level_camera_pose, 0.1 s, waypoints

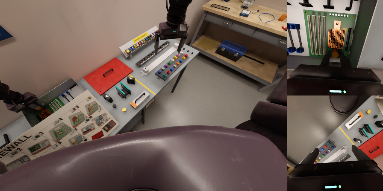R 123 324 441, 0 100 0, -99 0 -17, 110. L -675 597 238, 0 100 0, -65 0 -76, 31. Base. Camera 663, 0 87 49, 100 0 0
R531581360500600500401500483110 L331649309500600500435500424031 B500500500

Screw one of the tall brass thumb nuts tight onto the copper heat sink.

L331649309500600500479500402031
